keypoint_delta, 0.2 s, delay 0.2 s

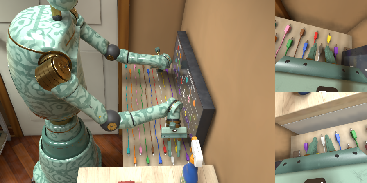R 203 982 707, 4 72 -69, -100 1 -5, 27. L 167 982 1365, -5 70 71, 100 1 6, 27. Base. Camera 1026, 3 66 75, 100 -4 0

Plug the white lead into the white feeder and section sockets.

R499512499496500500506500500 L501512499496500499506499501 B500500500
